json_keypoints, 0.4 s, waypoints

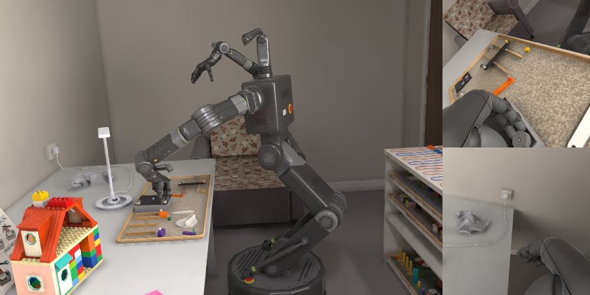R 461 -225 478, -5 41 -91, 99 12 0, 96, tips 15 -12 123, 21 106 124, 4 106 125, -13 107 122, -28 104 102. L 307 536 56, 0 0 -100, -9 100 0, 18, tips 15 -31 124, 23 -65 125, 6 -64 125, -10 -41 60, -21 -39 54. Base. Camera -649 1992 696, 41 -88 -24, -91 -40 -7
{"right": {"points": [467.6, -274.2, 587.4, 403.8, -232.0, 478.3, 518.9, -218.0, 477.9], "thumb": [14.9, -12.0, 123.1], "index": [21.1, 105.6, 124.2], "middle": [4.0, 106.3, 125.3], "ring": [-12.5, 106.7, 121.6], "little": [-28.1, 104.4, 102.2]}, "left": {"points": [307.0, 536.9, 176.5, 305.4, 555.4, 56.4, 309.0, 517.3, 56.6], "thumb": [15.0, -30.9, 124.3], "index": [23.4, -64.6, 125.5], "middle": [6.0, -63.6, 125.4], "ring": [-9.5, -40.5, 60.1], "little": [-20.9, -39.2, 54.4]}, "base": [0.0, 0.0, 0.000]}

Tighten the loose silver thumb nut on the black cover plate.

{"right": {"points": [467.9, -274.4, 587.1, 404.2, -232.1, 478.0, 519.3, -218.1, 477.8]}, "left": {"points": [306.7, 535.9, 176.6, 313.1, 545.5, 56.6, 299.8, 526.3, 56.7], "thumb": [15.6, -39.6, 121.9], "index": [22.9, -60.6, 124.4], "middle": [6.0, -58.4, 123.4], "ring": [-9.6, -41.1, 57.3], "little": [-20.8, -39.7, 52.7]}}
